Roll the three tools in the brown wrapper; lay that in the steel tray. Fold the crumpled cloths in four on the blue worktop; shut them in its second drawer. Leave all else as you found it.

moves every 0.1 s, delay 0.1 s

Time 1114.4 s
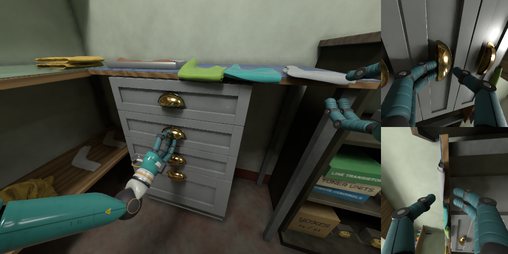C529 R575513317512493599501600506034t500474645i512525646m488525646e541542193 L481566357536471589489404474031t500525645i512477647m488477647e415538266 E517529

L501496503
hold
hold
hold
Lt500495500i500505500m500506500
hold
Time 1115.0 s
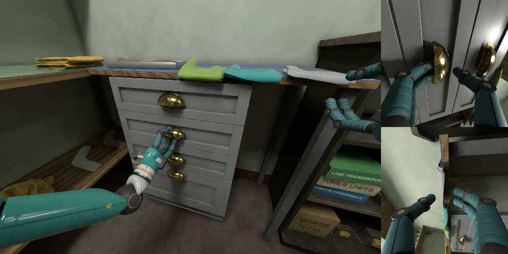C529 R575513317512493599501600506034t500474645i512525646m488525646e541542193 L481564358536471589489404474030t500524645i512477647m488477647e415537266 E517529

Lt500495500i500506500m500506500
Lt500495500i500506500m500502499
Lt500501500i500506500m500501499
Lt500496499i500503499m500505499
Lt500487495i500509496m500513496
Lt500478490i500515493m500518493
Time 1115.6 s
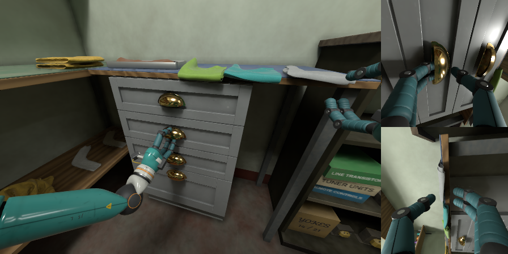C529 R575513317512493599501600506034t500474645i512525646m488525646e541542193 L481564358536471589489404474022t500521646i512484647m488480647e415537266 E517529

Lt500477489i500517493m500519492
L500502500m500519493
Lt500479491m500519493
L500504500
L500505500
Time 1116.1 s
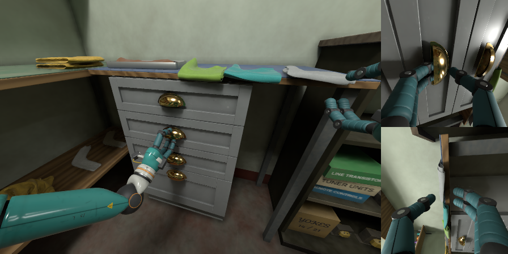C529 R575517317511493599501600506034t500474645i512525646m488525646e542545193 L481568358535470589489405472015t500517644i512486646m488483646e416541266 E517529

hold
L500505500
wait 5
L500505498
L499505497
L498505494
L498505491
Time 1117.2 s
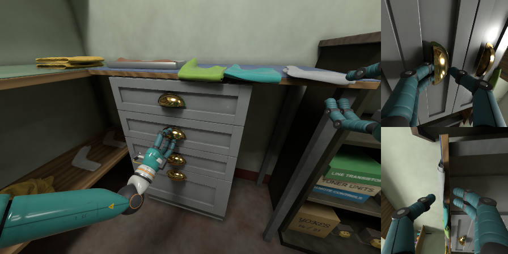C529 R575517317511493599501600506034t500474645i512525646m488525646e542545193 L481568358535469588489405471015t500518645i512487646m488484646e416541266 E517529

L497505489
L496505486
L495505484
L495505483
L495505484
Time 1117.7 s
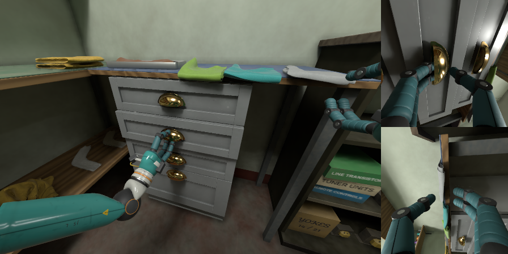C529 R575513317512493599501600506034t500474645i512525646m488525646e541542193 L480564354536469588488405471015t500518644i512487646m488484647e413537263 E517529

L496505485
L497505490
hold
hold
L498504494
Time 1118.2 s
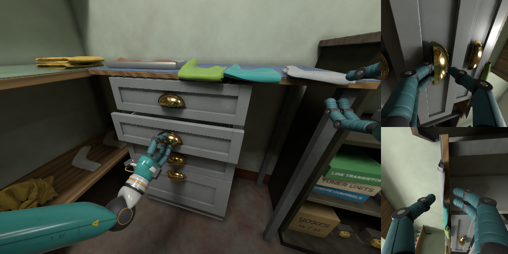C529 R575517317511493599501600506034t500474645i512525646m488525646e542545193 L478568349535469588489405471015t500518645i512487646m488484647e412541260 E517529

L497502489
L496502485
L495502483
L494503480
L494503478
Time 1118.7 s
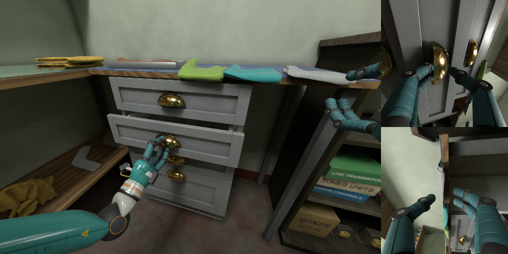C529 R575513317512493599501600506034t500474645i512525646m488525646e541542193 L476564343536469588489405472015t500518644i512486646m488484647e408537256 E517529

L493503476
L493503475
L493503475
L493503475
L492503474
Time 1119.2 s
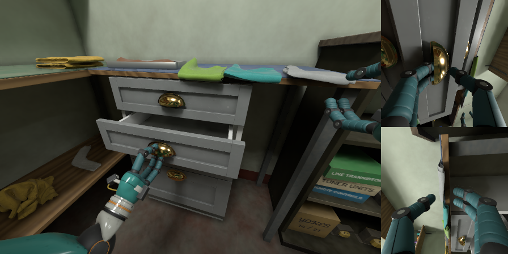C529 R575513317512493599501600506034t500474645i512525646m488525646e541542193 L473564333536469588489405472015t500518644i512486646m488484647e404535250 E517529

L492503474
L493503474
L493503475
L493503476
L493503477
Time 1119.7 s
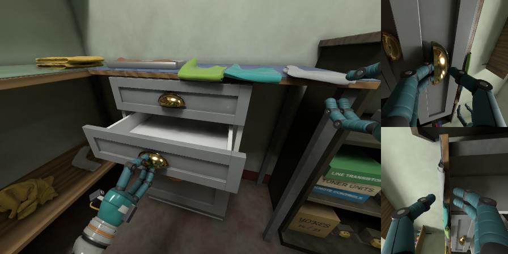C529 R575513317512493599501600506034t500474645i512525646m488525646e541542193 L469564320536469588488405472015t500518644i512486646m488484647e399533241 E517529

L494503478
L494503480
L495503482
L496503484
L496503487
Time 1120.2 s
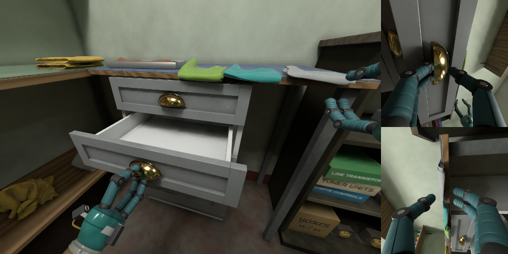C529 R575513317512493599501600506034t500474645i512525646m488525646e541542193 L467564312536469588488405471015t500518644i512486646m488484647e397531237 E517529

L497503490
L498503493
hold
hold
hold
L499503494
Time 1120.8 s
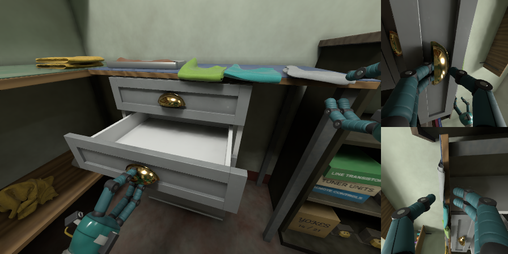C529 R575513317512493599501600506034t500474645i512525646m488525646e541542193 L466564309536469588488405471015t500518644i512487646m488484647e396530235 E517529

L498503490
L496503487
L496503486
L496503486
L496503487
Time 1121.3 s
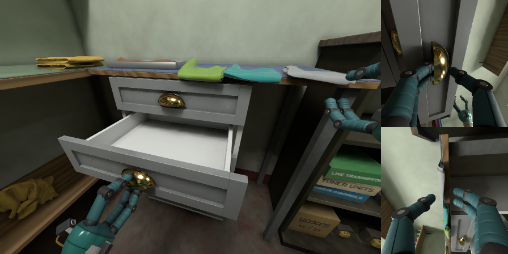C529 R575513317512493599501600506034t500474645i512525646m488525646e541542193 L464564304536469588488405471015t500518644i512486646m488484647e395529232 E517529

L498503490
hold
hold
hold
L499503495
L498503492
